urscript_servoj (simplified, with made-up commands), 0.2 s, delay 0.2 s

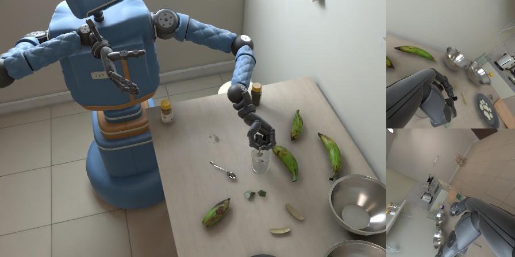R joints 124 19 -77 119 -133 77 8, 515 95 433, 42 90 -3, 82 -40 -42, 96, tips 17 -13 122, 29 106 124, 6 107 125, -18 107 121. L joints 63 66 -50 99 -152 53 -30, 710 446 151, 85 -39 -34, -29 -90 32, 0, tips 17 -35 108, 24 -52 108, 6 -44 65, -13 -41 58. Torso joints 223. Camera 1473 66 1236, -64 13 -76, 24 97 -4
right: servoj([2.1671, 0.3317, -1.3379, 2.0822, -2.3257, 1.3432, 0.1395])
right: rq_move(0)
right: set_thumb([0.017, -0.013, 0.122])
right: set_index([0.029, 0.106, 0.124])
right: set_middle([0.006, 0.107, 0.125])
right: set_ring([-0.018, 0.107, 0.121])
left: servoj([1.1025, 1.1487, -0.8713, 1.7351, -2.6571, 0.9280, -0.5197])
left: rq_move(255)
left: set_thumb([0.017, -0.035, 0.108])
left: set_index([0.024, -0.052, 0.108])
left: set_middle([0.006, -0.044, 0.065])
left: set_ring([-0.013, -0.041, 0.058])
set_torso([0.223])

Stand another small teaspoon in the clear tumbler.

right: servoj([2.1688, 0.3314, -1.3367, 2.0816, -2.3242, 1.3441, 0.1389])
left: servoj([1.0379, 1.1463, -0.8933, 1.7214, -2.7380, 0.8691, -0.4453])
left: set_thumb([0.018, -0.038, 0.106])
left: set_index([0.024, -0.050, 0.107])
left: set_middle([0.006, -0.044, 0.066])
left: set_ring([-0.013, -0.042, 0.058])
